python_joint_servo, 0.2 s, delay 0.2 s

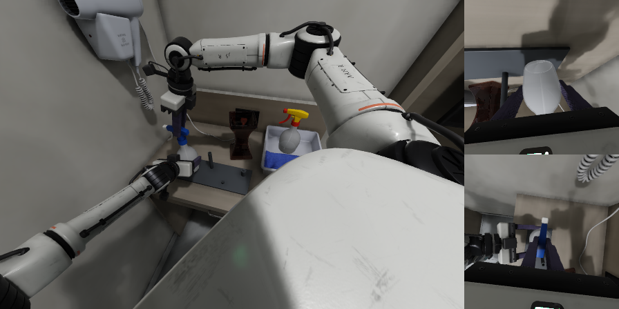R joints 107 49 -106 88 -82 71 11, 575 -264 217, 25 12 -96, 45 -89 0, 19. L joints 70 -12 -105 54 37 -21 51, 576 -267 67, 50 -66 -56, 79 61 -1, 89. Torso joints 357. Base. Head -47 46. Camera 124 -59 567, 47 -51 -72, -74 -68 0
right.servo_j([1.861, 0.854, -1.857, 1.536, -1.434, 1.235, 0.196])
right.gripper.move(0.019)
left.servo_j([1.228, -0.203, -1.826, 0.940, 0.653, -0.371, 0.889])
left.gripper.move(0.089)
torso.move(0.357)
base.move(0.000, 0.000, 0.000)
head.move(-0.829, 0.804)

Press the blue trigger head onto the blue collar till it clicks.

right.servo_j([1.871, 0.855, -1.850, 1.535, -1.425, 1.254, 0.193])
right.gripper.move(0.000)
left.servo_j([1.225, -0.201, -1.821, 0.944, 0.637, -0.374, 0.893])
left.gripper.move(0.080)
head.move(-0.827, 0.803)
